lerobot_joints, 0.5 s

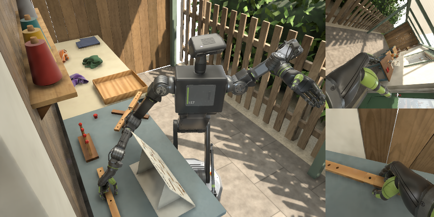R joints -1 36 10 92 16 -52 74, 494 -500 17, 48 23 -85, 44 -90 0, 32, tips 15 14 124, 15 79 125, 6 43 74, -10 40 66, -22 39 60. L joints 5 129 30 117 -112 63 1, 487 333 648, 97 -26 -2, -24 -91 33, 96, tips 15 12 123, 21 -106 124, 4 -106 125, -13 -107 122, -28 -104 102. Torso joints 455. Base. Camera 1226 -179 1151, -80 -3 -60, -1 100 -2
{"right_j1.pos": -1.3, "right_j2.pos": 35.9, "right_j3.pos": 10.1, "right_j4.pos": 91.5, "right_j5.pos": 15.8, "right_j6.pos": -52.1, "right_j7.pos": 73.5, "right_grip.pos": 33, "right_thumb_x.pos": 14.9, "right_thumb_y.pos": 14.3, "right_thumb_z.pos": 124.1, "right_index_x.pos": 15.0, "right_index_y.pos": 79.0, "right_index_z.pos": 125.3, "right_middle_x.pos": 6.4, "right_middle_y.pos": 43.3, "right_middle_z.pos": 74.1, "right_ring_x.pos": -10.1, "right_ring_y.pos": 40.2, "right_ring_z.pos": 65.9, "right_little_x.pos": -21.7, "right_little_y.pos": 38.8, "right_little_z.pos": 59.9, "left_j1.pos": 4.5, "left_j2.pos": 128.9, "left_j3.pos": 29.9, "left_j4.pos": 117.4, "left_j5.pos": -112.2, "left_j6.pos": 62.8, "left_j7.pos": 0.5, "left_grip.pos": 100, "left_thumb_x.pos": 15.0, "left_thumb_y.pos": 12.0, "left_thumb_z.pos": 123.1, "left_index_x.pos": 21.1, "left_index_y.pos": -105.7, "left_index_z.pos": 124.2, "left_middle_x.pos": 4.0, "left_middle_y.pos": -106.2, "left_middle_z.pos": 125.3, "left_ring_x.pos": -12.6, "left_ring_y.pos": -106.9, "left_ring_z.pos": 121.5, "left_little_x.pos": -28.2, "left_little_y.pos": -104.4, "left_little_z.pos": 102.2, "t1.pos": 455.2, "forward.pos": 0.0, "left.pos": 0.0, "turn_left.pos": 0.0}

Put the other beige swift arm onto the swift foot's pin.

{"right_j1.pos": -1.2, "right_j2.pos": 35.9, "right_j3.pos": 10.0, "right_j4.pos": 91.3, "right_j5.pos": 15.8, "right_j6.pos": -52.0, "right_j7.pos": 73.4, "right_grip.pos": 20, "right_thumb_x.pos": 14.9, "right_thumb_y.pos": 22.2, "right_thumb_z.pos": 124.2, "right_index_x.pos": 15.1, "right_index_y.pos": 69.4, "right_index_z.pos": 125.4, "right_middle_x.pos": 6.4, "right_middle_y.pos": 43.4, "right_middle_z.pos": 73.8, "right_ring_x.pos": -10.1, "right_ring_y.pos": 40.3, "right_ring_z.pos": 65.8, "right_little_x.pos": -21.4, "right_little_y.pos": 38.8, "right_little_z.pos": 60.0, "left_j1.pos": 4.5, "left_j2.pos": 128.9, "left_j3.pos": 29.9, "left_j4.pos": 117.4, "left_j5.pos": -112.2, "left_j6.pos": 62.8, "left_j7.pos": 0.5, "left_grip.pos": 100, "left_thumb_x.pos": 15.0, "left_thumb_y.pos": 11.9, "left_thumb_z.pos": 123.1, "left_index_x.pos": 21.1, "left_index_y.pos": -105.6, "left_index_z.pos": 124.2, "left_middle_x.pos": 4.0, "left_middle_y.pos": -106.2, "left_middle_z.pos": 125.3, "left_ring_x.pos": -12.6, "left_ring_y.pos": -106.9, "left_ring_z.pos": 121.5, "left_little_x.pos": -28.2, "left_little_y.pos": -104.4, "left_little_z.pos": 102.2, "t1.pos": 455.2, "forward.pos": 0.1, "left.pos": 0.0, "turn_left.pos": 0.0}
